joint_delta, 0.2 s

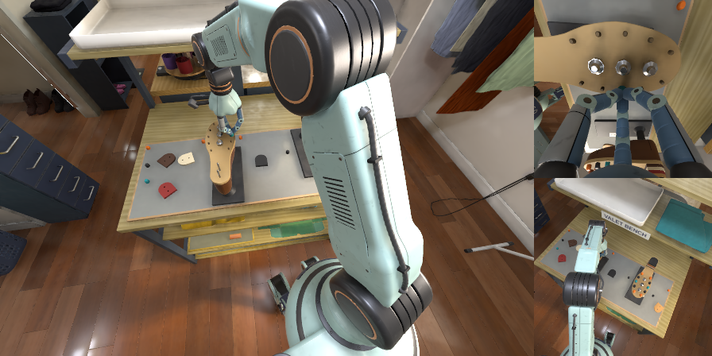R joints -10 26 81 -2 64 55, 538 89 196, 1 -1 -100, 72 -70 1, 0, tips 0 -8 146, 7 3 147, -7 3 147. Torso joints 266. Base. Camera 34 180 662, 49 -22 -84, -41 -91 0

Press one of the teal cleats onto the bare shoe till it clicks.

R500509506503489499500t500505498i491496496m509496496 B500500500
